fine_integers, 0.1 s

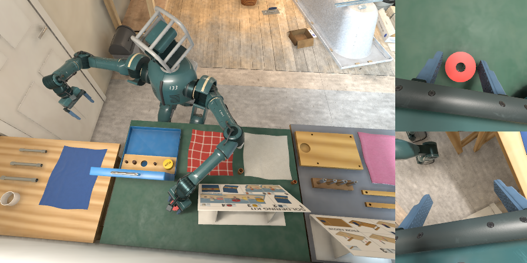R 383 -366 988, 0 26 -97, 100 2 0, 110. L 626 296 870, 38 -20 -90, -45 -89 0, 63. Base. Camera 674 456 1899, -41 -19 -89, -41 91 -1
38328,-36620,98804,-20659,-20984,-2696,11000,62566,29625,87022,28853,-6942,6515,6315,0,0,0

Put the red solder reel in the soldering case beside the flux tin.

38325,-36625,98801,-20660,-20983,-2696,11000,62421,29742,86653,28857,-6942,6510,6315,-13,7,1
